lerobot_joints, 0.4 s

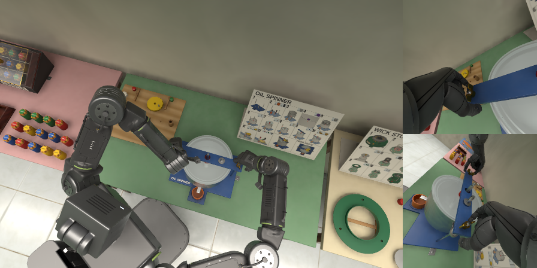R joints 91 36 -89 73 124 -75 -66, 560 -124 1039, 0 1 -100, -16 99 1, 25, tips 13 14 104, 13 67 106, 5 37 63, -8 34 56, -17 33 50. L joints 138 11 -133 125 98 -75 149, 416 109 1039, 0 1 -100, -58 -81 -1, 27, tips 13 -14 105, 11 -69 105, 5 -37 62, -8 -34 55, -18 -33 50. Torso joints 740. Base. Camera 241 -163 2055, 27 24 -93, 72 -69 3
{"right_j1.pos": 91.3, "right_j2.pos": 36.4, "right_j3.pos": -88.8, "right_j4.pos": 73.3, "right_j5.pos": 124.0, "right_j6.pos": -75.2, "right_j7.pos": -66.0, "right_grip.pos": 31, "right_thumb_x.pos": 12.6, "right_thumb_y.pos": 14.4, "right_thumb_z.pos": 104.2, "right_index_x.pos": 13.1, "right_index_y.pos": 67.3, "right_index_z.pos": 105.7, "right_middle_x.pos": 5.0, "right_middle_y.pos": 36.6, "right_middle_z.pos": 62.5, "right_ring_x.pos": -8.2, "right_ring_y.pos": 33.9, "right_ring_z.pos": 55.7, "right_little_x.pos": -17.4, "right_little_y.pos": 33.2, "right_little_z.pos": 50.2, "left_j1.pos": 137.8, "left_j2.pos": 10.7, "left_j3.pos": -133.1, "left_j4.pos": 125.3, "left_j5.pos": 97.6, "left_j6.pos": -74.9, "left_j7.pos": 149.3, "left_grip.pos": 33, "left_thumb_x.pos": 13.0, "left_thumb_y.pos": -13.7, "left_thumb_z.pos": 104.6, "left_index_x.pos": 11.4, "left_index_y.pos": -68.9, "left_index_z.pos": 105.0, "left_middle_x.pos": 5.1, "left_middle_y.pos": -36.8, "left_middle_z.pos": 62.2, "left_ring_x.pos": -8.0, "left_ring_y.pos": -33.9, "left_ring_z.pos": 55.4, "left_little_x.pos": -17.8, "left_little_y.pos": -32.9, "left_little_z.pos": 49.6, "t1.pos": 739.5, "forward.pos": 0.0, "left.pos": 0.0, "turn_left.pos": 0.0}

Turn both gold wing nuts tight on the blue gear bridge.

{"right_j1.pos": 92.7, "right_j2.pos": 37.3, "right_j3.pos": -90.6, "right_j4.pos": 75.2, "right_j5.pos": 125.1, "right_j6.pos": -74.0, "right_j7.pos": -65.4, "right_grip.pos": 30, "right_thumb_x.pos": 12.7, "right_thumb_y.pos": 14.3, "right_thumb_z.pos": 104.2, "right_index_x.pos": 12.8, "right_index_y.pos": 64.2, "right_index_z.pos": 105.6, "right_middle_x.pos": 5.0, "right_middle_y.pos": 36.7, "right_middle_z.pos": 62.8, "right_ring_x.pos": -8.2, "right_ring_y.pos": 33.9, "right_ring_z.pos": 55.9, "right_little_x.pos": -17.2, "right_little_y.pos": 33.2, "right_little_z.pos": 50.3, "left_j1.pos": 138.6, "left_j2.pos": 11.2, "left_j3.pos": -133.1, "left_j4.pos": 126.1, "left_j5.pos": 98.2, "left_j6.pos": -75.1, "left_j7.pos": 149.4, "left_grip.pos": 30, "left_thumb_x.pos": 13.0, "left_thumb_y.pos": -14.3, "left_thumb_z.pos": 104.6, "left_index_x.pos": 12.5, "left_index_y.pos": -64.6, "left_index_z.pos": 105.0, "left_middle_x.pos": 5.7, "left_middle_y.pos": -36.8, "left_middle_z.pos": 61.9, "left_ring_x.pos": -8.1, "left_ring_y.pos": -33.9, "left_ring_z.pos": 55.5, "left_little_x.pos": -17.6, "left_little_y.pos": -32.9, "left_little_z.pos": 49.7, "t1.pos": 737.1, "forward.pos": 0.2, "left.pos": -0.1, "turn_left.pos": 0.0}
